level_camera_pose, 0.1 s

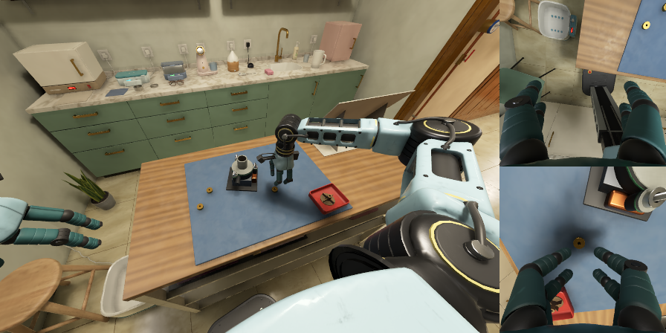R 114 497 413, 0 100 1, -19 -1 98, 31, tips 19 -23 131, 19 24 131, -19 23 131, -19 -23 131. L -330 288 82, 0 100 0, 88 0 47, 112, tips 19 66 131, 19 -66 131, -19 -66 131, -19 66 131. Base. Head -28 47. Camera 584, 0 73 69, 100 0 0
R528624353500600501481499598031t500500500i500500500m500500500r500500500 L418572271500600500588500547112t500500500i500500500m500500500r500500500 B500500500 E500500

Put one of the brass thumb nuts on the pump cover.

R530631352500600501478499598031t500499500r500501500 L417572271 E501500
